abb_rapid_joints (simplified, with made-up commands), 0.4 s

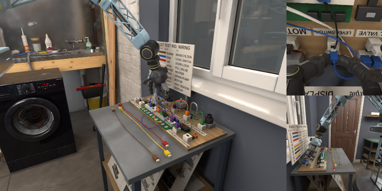R joints -29 64 -33 91 -104 -26 37, 870 99 82, 34 4 -94, -4 100 3, 9, tips 0 -17 175, 30 95 176, 0 15 178, -30 95 176. Torso joints 650. Base. Camera 354 -707 447, 40 84 -36, 90 -44 -2
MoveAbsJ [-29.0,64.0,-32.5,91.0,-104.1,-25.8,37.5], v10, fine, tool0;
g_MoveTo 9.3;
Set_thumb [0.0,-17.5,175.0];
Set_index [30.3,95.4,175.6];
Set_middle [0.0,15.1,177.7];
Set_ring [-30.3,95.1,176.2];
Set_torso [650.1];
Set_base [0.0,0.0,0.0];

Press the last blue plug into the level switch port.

MoveAbsJ [-26.5,63.9,-30.2,91.5,-101.7,-26.0,33.3], v40, fine, tool0;
g_MoveTo 0.0;
Set_thumb [0.0,2.6,165.5];
Set_index [30.3,95.0,175.7];
Set_middle [0.0,-16.6,160.9];
Set_ring [-30.3,95.2,175.8];
